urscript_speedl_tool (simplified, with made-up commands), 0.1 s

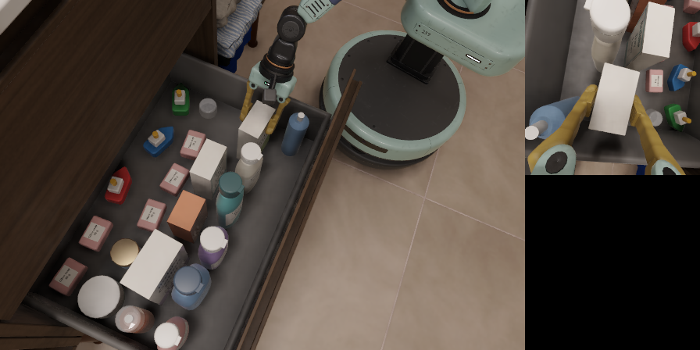R 59 771 438, -21 90 -39, -89 0 47, 47. Camera 915, 8 93 37, 100 -9 0

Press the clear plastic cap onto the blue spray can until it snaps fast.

speedl(in_tool([-0.009, -0.026, 0.024, -0.11, 0.01, 0.17]), a=5)
rq_move(140)
